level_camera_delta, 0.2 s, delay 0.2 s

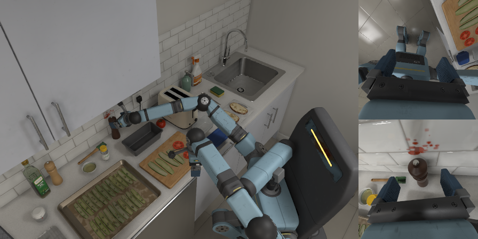R -385 1175 1233, -74 52 43, 50 0 86, 94. L 58 987 754, 0 100 0, -5 0 100, 94. Camera 1344, -1 69 72, 100 1 0

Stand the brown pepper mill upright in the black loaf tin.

R486509508 L500500500
